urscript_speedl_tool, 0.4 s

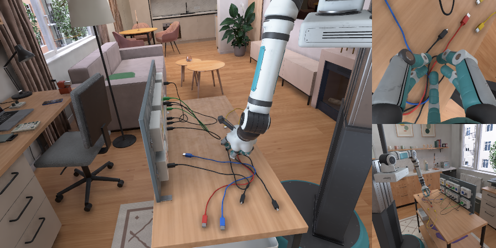R 146 531 737, -11 79 60, 98 18 -6, 25, tips 0 -20 147, 20 -6 146, 12 17 146, -12 16 147, -19 -6 147. Base. Camera 1410, -4 48 87, 100 9 0

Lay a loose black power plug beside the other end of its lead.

speedl(in_tool([-0.135, 0.076, -0.147, 0.41, -0.12, -0.53]), a=5)
rq_move(216)
set_thumb([0.000, 0.000, 0.000])
set_index([0.000, 0.000, 0.000])
set_middle([0.000, 0.000, 0.000])
set_ring([0.000, 0.000, 0.000])
set_little([0.000, 0.000, 0.000])
set_base([0.000, 0.000, 0.000])
